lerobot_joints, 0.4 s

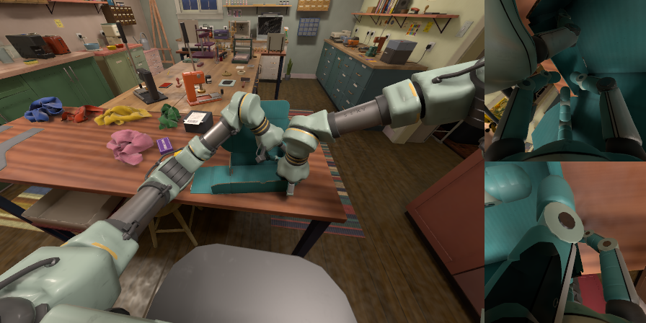R joints 118 18 -128 110 -100 67 8, 486 -95 22, 16 -5 -99, -55 -84 -5, 14, tips 0 1 139, 21 11 148, -14 14 145. L joints 67 9 -46 87 -144 108 130, 563 -77 86, 13 -60 -79, -18 77 -61, 20, tips 0 18 147, 15 -8 146, -16 -9 146. Torso joints 289. Base. Camera 109 12 469, 72 11 -68, 14 -99 0
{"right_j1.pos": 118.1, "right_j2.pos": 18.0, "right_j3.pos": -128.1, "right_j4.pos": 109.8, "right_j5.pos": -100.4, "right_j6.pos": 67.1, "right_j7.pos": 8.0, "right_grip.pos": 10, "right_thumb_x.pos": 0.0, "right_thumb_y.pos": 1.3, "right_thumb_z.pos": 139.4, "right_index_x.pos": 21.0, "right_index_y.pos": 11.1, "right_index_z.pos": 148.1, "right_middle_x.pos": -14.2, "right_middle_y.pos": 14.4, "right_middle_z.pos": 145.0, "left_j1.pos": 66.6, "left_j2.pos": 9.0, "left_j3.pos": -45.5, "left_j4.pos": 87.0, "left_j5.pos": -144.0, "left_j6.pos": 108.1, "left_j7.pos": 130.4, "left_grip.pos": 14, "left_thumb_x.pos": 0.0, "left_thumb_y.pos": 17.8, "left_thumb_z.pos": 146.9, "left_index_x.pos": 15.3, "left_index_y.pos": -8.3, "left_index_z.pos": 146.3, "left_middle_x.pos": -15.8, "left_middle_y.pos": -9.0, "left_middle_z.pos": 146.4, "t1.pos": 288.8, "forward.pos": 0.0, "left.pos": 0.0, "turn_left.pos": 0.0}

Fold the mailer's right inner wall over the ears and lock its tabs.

{"right_j1.pos": 118.1, "right_j2.pos": 17.7, "right_j3.pos": -128.1, "right_j4.pos": 109.6, "right_j5.pos": -100.3, "right_j6.pos": 67.3, "right_j7.pos": 7.7, "right_grip.pos": 0, "right_thumb_x.pos": 0.0, "right_thumb_y.pos": 5.3, "right_thumb_z.pos": 137.1, "right_index_x.pos": 14.9, "right_index_y.pos": 7.7, "right_index_z.pos": 145.9, "right_middle_x.pos": -12.2, "right_middle_y.pos": 10.4, "right_middle_z.pos": 143.8, "left_j1.pos": 65.2, "left_j2.pos": 8.5, "left_j3.pos": -45.9, "left_j4.pos": 86.1, "left_j5.pos": -143.9, "left_j6.pos": 106.4, "left_j7.pos": 128.9, "left_grip.pos": 14, "left_thumb_x.pos": 0.0, "left_thumb_y.pos": 17.9, "left_thumb_z.pos": 146.9, "left_index_x.pos": 15.9, "left_index_y.pos": -8.6, "left_index_z.pos": 146.9, "left_middle_x.pos": -15.8, "left_middle_y.pos": -8.5, "left_middle_z.pos": 146.6, "t1.pos": 288.7, "forward.pos": 0.0, "left.pos": 0.0, "turn_left.pos": 0.0}
